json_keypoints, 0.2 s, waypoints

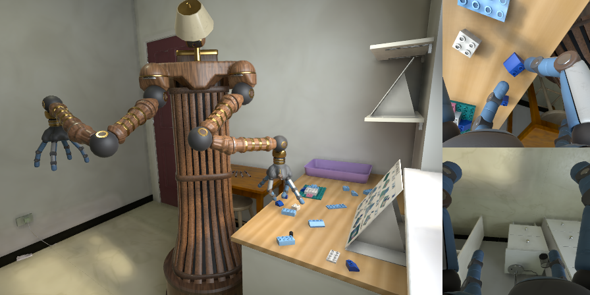R 230 -701 286, 0 0 -100, 98 17 0, 195, tips 0 -110 179, 109 0 179, 0 109 179, -109 0 179. L 295 384 50, 0 0 -100, 49 -87 0, 42, tips 0 31 178, 145 0 158, 0 -31 178, -146 0 158. Base. Camera 1487 -11 566, -98 8 -20, 9 100 -4
{"right": {"points": [229.9, -701.2, 406.1, 123.8, -719.9, 286.1, 336.0, -682.5, 286.0], "thumb": [0.0, -109.6, 178.9], "index": [109.4, 0.0, 179.0], "middle": [0.0, 109.4, 179.0], "ring": [-109.4, 0.0, 179.0]}, "left": {"points": [295.3, 383.4, 169.9, 310.3, 356.5, 49.8, 279.6, 410.9, 50.0], "thumb": [0.0, 30.9, 178.3], "index": [145.4, 0.0, 158.1], "middle": [0.4, -31.2, 178.4], "ring": [-145.8, 0.0, 157.7]}, "base": [0.0, 0.0, 0.000]}

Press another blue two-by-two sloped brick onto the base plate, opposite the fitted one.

{"right": {"points": [230.1, -701.2, 406.2, 124.0, -719.8, 286.2, 336.1, -682.4, 286.2]}, "left": {"points": [294.6, 384.3, 169.9, 310.3, 356.9, 50.0, 279.6, 410.6, 49.7], "thumb": [0.0, 31.2, 178.5], "index": [145.7, 0.0, 157.8], "middle": [0.4, -31.3, 178.4], "ring": [-145.3, 0.0, 158.5]}, "base": [0.3, 0.0, -0.001]}
